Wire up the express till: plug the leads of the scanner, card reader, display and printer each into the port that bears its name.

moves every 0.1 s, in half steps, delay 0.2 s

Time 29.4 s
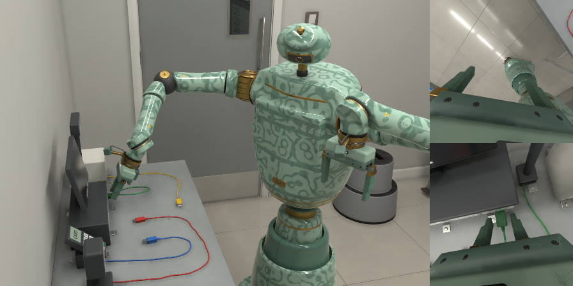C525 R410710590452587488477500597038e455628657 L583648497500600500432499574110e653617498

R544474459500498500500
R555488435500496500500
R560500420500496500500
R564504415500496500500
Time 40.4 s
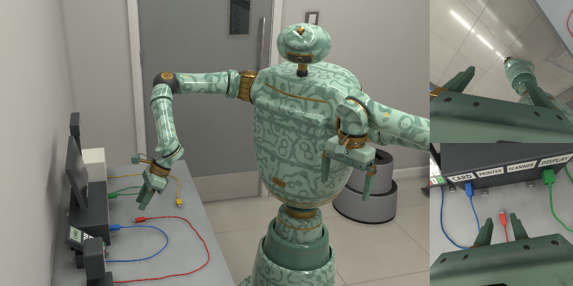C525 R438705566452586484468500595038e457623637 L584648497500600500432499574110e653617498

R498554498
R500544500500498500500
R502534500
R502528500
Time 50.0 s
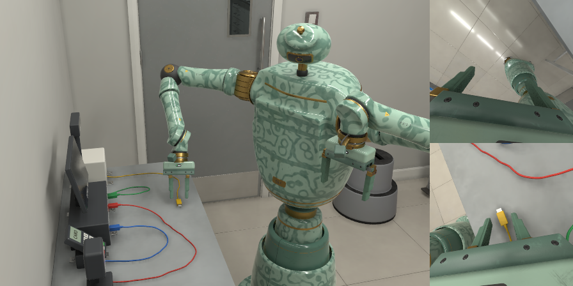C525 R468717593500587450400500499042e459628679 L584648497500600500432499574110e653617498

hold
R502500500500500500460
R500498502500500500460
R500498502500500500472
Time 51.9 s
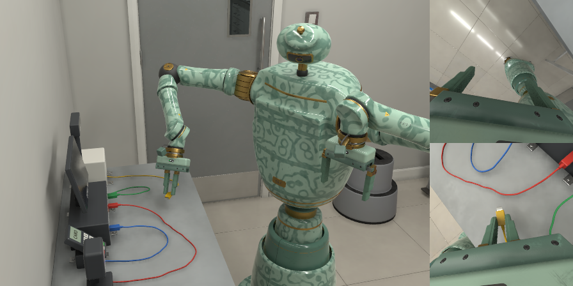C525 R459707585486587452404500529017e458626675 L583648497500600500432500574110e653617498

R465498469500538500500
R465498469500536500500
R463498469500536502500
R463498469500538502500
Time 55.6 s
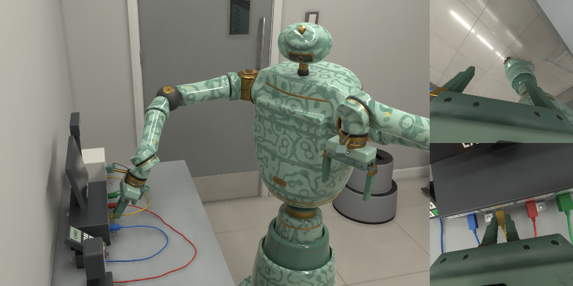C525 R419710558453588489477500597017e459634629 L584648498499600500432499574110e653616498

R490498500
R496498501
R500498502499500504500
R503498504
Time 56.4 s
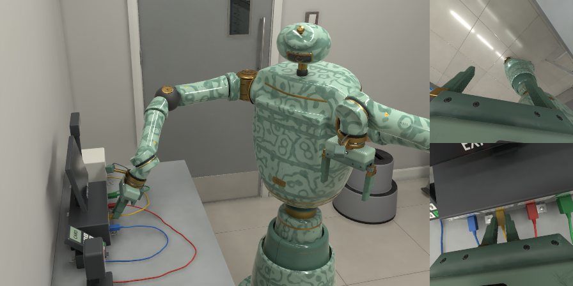C525 R418710558451587488477500597017e459634630 L583648497500600500432499574110e653616498

hold
hold
hold
hold
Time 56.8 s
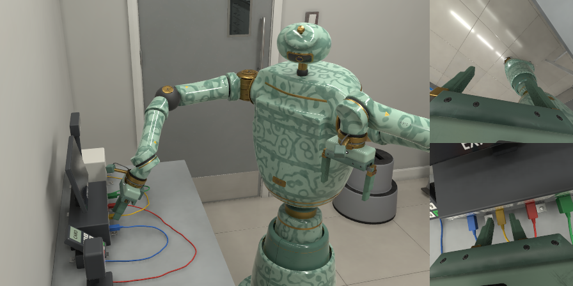C525 R419710559451587488477500597034e459634630 L583648497500600500432499574110e653616498

R509476503
R517454505500500500540
R528440508500500500540
R536436511500500500540
R542428512502500500540
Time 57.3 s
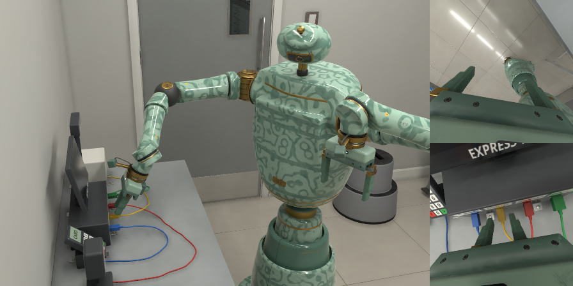C525 R421704559451587488477500597048e458631631 L583648497500600500432499574110e653616498

R547428513502500500536
R542438512
R532454511
R519474505
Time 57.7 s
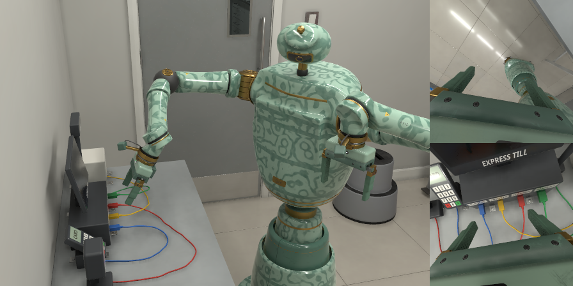C525 R430689561451586488476500597110e458621636 L584648497500600500432499574110e653616498

hold
hold
hold
hold
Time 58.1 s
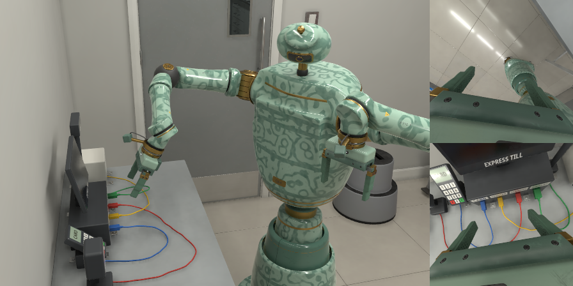C525 R433685562451587488477500597110e458616637 L584648497500600500432499574110e653616498

R500498502
hold
hold
hold
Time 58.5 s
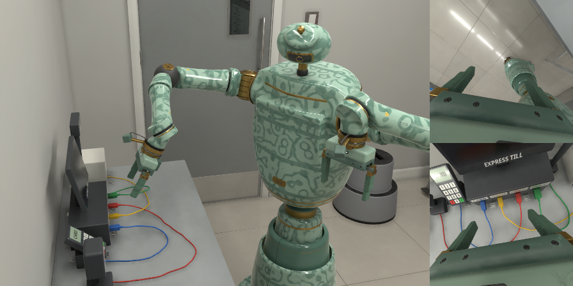C525 R433685562451587488477500597110e458616637 L584648497500600500432499574110e653616498

hold
hold
hold
hold
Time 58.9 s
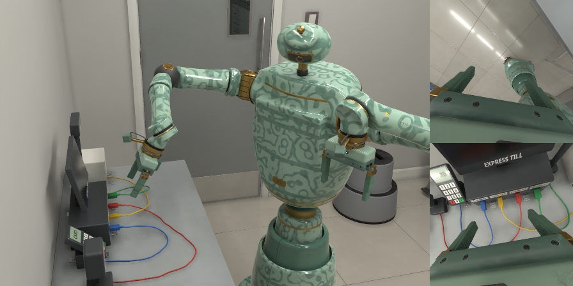C525 R433685562451587488477500597110e458616637 L584648497500600500432499574110e653616498

done
